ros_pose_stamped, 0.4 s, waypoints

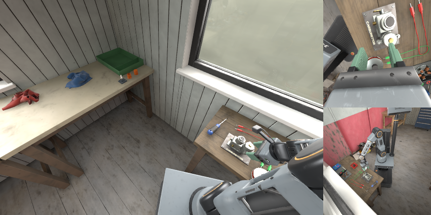R 313 -192 927, 35 17 -92, 79 -58 19, 55. Base. Head 12 49. Camera 16 183 1476, 64 14 -75, 21 -98 0
pose: {position: {x: 0.3125, y: -0.1925, z: 0.9272}, orientation: {x: 0.867, y: 0.458, z: 0.197, w: 0.004}}
gripper: {position: 0.0545}
base: {forward: 0.0000, left: 0.0000, turn_left: 0.000}
head: {pan: 0.209, tilt: 0.855}

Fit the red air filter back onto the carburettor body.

pose: {position: {x: 0.2507, y: -0.2606, z: 0.9027}, orientation: {x: 0.955, y: 0.131, z: 0.263, w: -0.031}}
gripper: {position: 0.0575}
